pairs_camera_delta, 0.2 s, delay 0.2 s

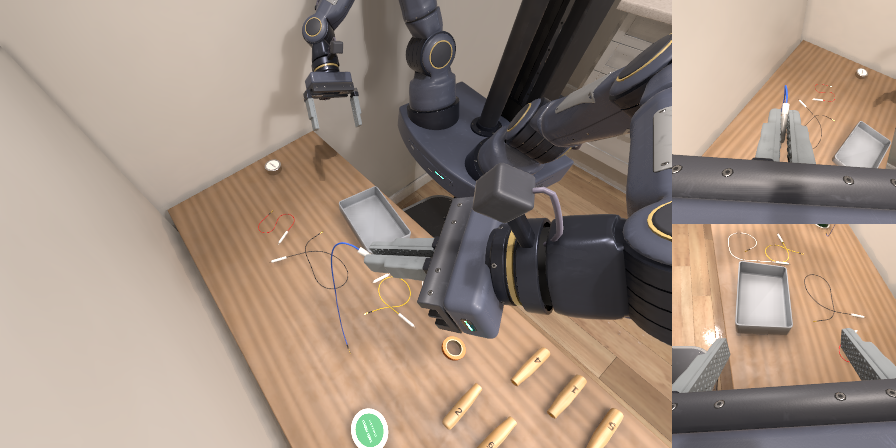R 4 -254 776, 21 98 5, -89 21 -40, 110. L 48 35 330, -70 3 71, 43 -77 47, 6. Camera 701, -8 -55 -83

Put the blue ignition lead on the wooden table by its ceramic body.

R: position x=+0 y=+0 z=+0 rotation rx=-0.1 ry=+0.0 rz=+0.0 | L: position x=-6 y=+3 z=+11 grip=-6
